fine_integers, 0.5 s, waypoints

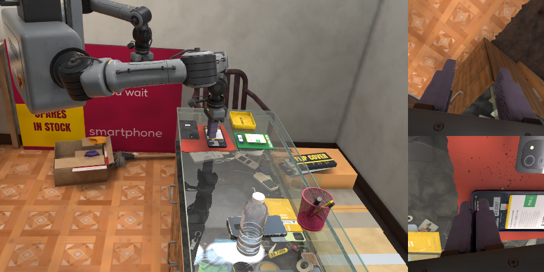R 513 -275 1021, 0 0 -100, 27 96 0, 9. L 472 250 1061, 0 0 -100, 100 0 0, 50. Base. Camera -260 -1246 1723, 52 69 -50, 82 -56 9
51329,-27523,102076,4324,31084,-13,906,47179,25050,106122,-22174,-22225,-19,5028,0,0,0

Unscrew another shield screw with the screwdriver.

51253,-27584,101720,1343,31387,-38,0,47175,25059,106128,-22171,-22223,-16,5028,-9,-2,1
